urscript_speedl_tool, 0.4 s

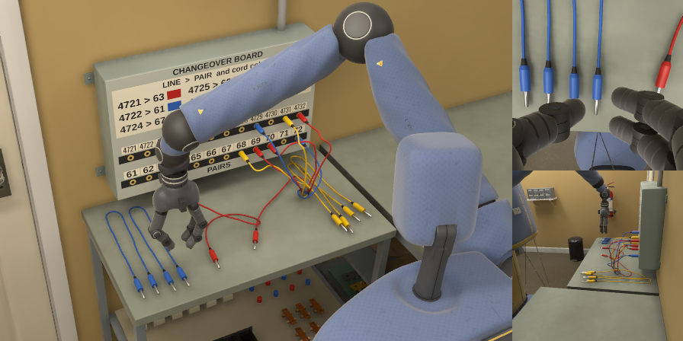R -152 1197 1310, 2 100 -3, 90 0 44, 23, tips 0 -23 177, 15 22 178, -15 22 178. Base. Camera 1312, 2 60 80, 100 -3 0

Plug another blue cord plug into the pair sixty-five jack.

speedl(in_tool([-0.008, -0.003, 0.115, 0.04, 0.07, -0.03]), a=5)
rq_move(226)
set_thumb([0.000, -0.003, -0.001])
set_index([0.000, 0.004, -0.001])
set_middle([0.000, 0.004, -0.001])
set_base([0.000, 0.000, 0.000])
